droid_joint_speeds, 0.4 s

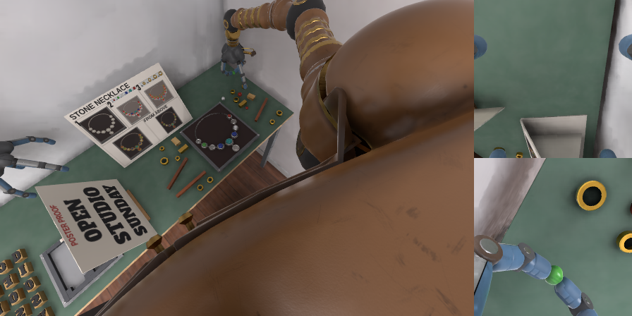R joints 47 84 -118 52 103 -64 -81, 792 -561 48, 0 0 -100, 10 99 0, 14, tips 0 -17 162, 128 0 171, 0 17 161, -129 0 171. L joints 60 72 -84 84 82 -88 -111, 737 417 168, 2 -20 -98, 68 72 -13, 190, tips 0 105 179, 105 0 179, 0 -105 179, -105 0 179. Torso joints 451. Base. Camera 86 -37 811, 31 -25 -92, -61 -79 0

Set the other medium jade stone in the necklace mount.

[0.34, 0.31, -0.13, 1.05, -0.17, 0.18, 0.66, 1.00, 0.000, 0.002, -0.001, -0.017, 0.000, 0.008, 0.000, 0.000, 0.000, 0.008, 0.000, 0.004, 0.00, 0.00, 0.00, -0.01, 0.00, 0.00, 0.00, 0.03, 0.000, 0.000, 0.000, 0.000, 0.000, 0.000, 0.000, 0.000, 0.000, 0.000, 0.000, 0.000, -0.003, 0.000, 0.000, 0.000]
